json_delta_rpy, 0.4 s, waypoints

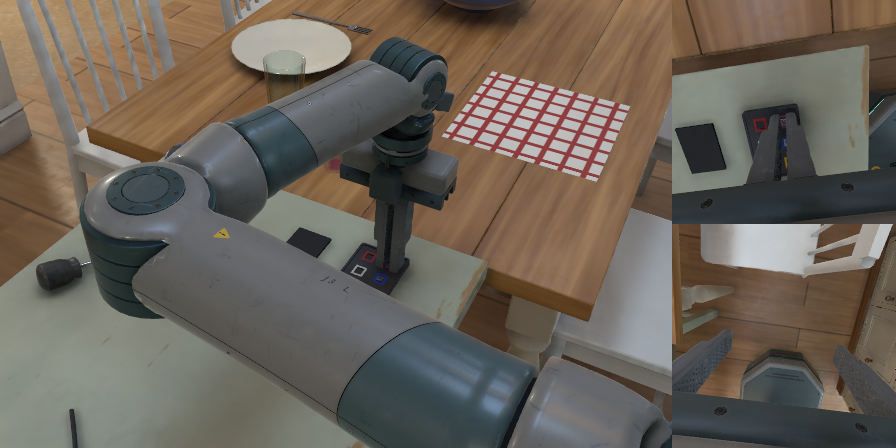R 673 80 199, 0 0 -100, 0 -100 0, 128. L 454 599 18, 0 0 -100, 0 -100 0, 7. Camera -208 339 666, 68 35 -64, 47 -88 2

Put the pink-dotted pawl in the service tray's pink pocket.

{"right": {"position": {"x": 0.0, "y": 0.1, "z": 0.0}, "rotation": {"roll": 0.1, "pitch": -0.1, "yaw": 0.0}}, "left": {"position": {"x": -0.4, "y": 0.3, "z": 0.6}}}
